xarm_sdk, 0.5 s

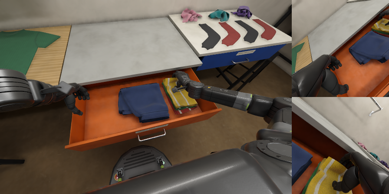R 538 -350 84, 41 -2 -91, 91 -7 41, 59, tips 15 10 124, 21 84 126, 4 84 125, -12 84 121, -28 85 110. L 377 167 264, -17 -9 -98, -97 19 15, 61, tips 15 -9 124, 21 -85 125, 4 -85 125, -12 -85 121, -28 -87 109. Base. Head -14 52. Camera 123 -19 653, 50 -15 -85, -24 -97 3
right.set_servo_cartesian([537.6, -349.9, 84.3, 155.8, -0.9, 86.0])
right.set_gripper_position(520)
right.move_thumb(15.2, 9.9, 123.8)
right.move_index(20.8, 83.7, 125.8)
right.move_middle(3.8, 83.7, 125.4)
right.move_ring(-12.2, 83.8, 121.4)
right.move_little(-27.9, 85.3, 109.6)
left.set_servo_cartesian([376.5, 167.2, 263.5, 171.5, -7.0, -100.2])
left.set_gripper_position(537)
left.move_thumb(15.0, -8.9, 124.1)
left.move_index(21.0, -84.5, 125.5)
left.move_middle(4.2, -84.7, 125.2)
left.move_ring(-12.4, -84.6, 121.2)
left.move_little(-27.5, -86.9, 109.2)
base.move(0.0, 0.0, 0.0)
head.move(-14.2, 51.5)

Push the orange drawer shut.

right.set_servo_cartesian([534.1, -349.6, 88.4, 154.8, -0.8, 85.8])
right.set_gripper_position(521)
right.move_thumb(15.3, 9.2, 124.0)
right.move_index(20.5, 83.7, 125.3)
right.move_middle(3.6, 84.0, 125.0)
right.move_ring(-12.6, 83.5, 121.6)
right.move_little(-27.8, 85.5, 109.5)
left.set_servo_cartesian([376.4, 167.0, 263.6, 171.5, -7.0, -100.2])
left.set_gripper_position(535)
left.move_thumb(14.9, -8.9, 124.1)
left.move_middle(4.1, -84.5, 125.2)
base.move(0.1, 0.0, 0.0)
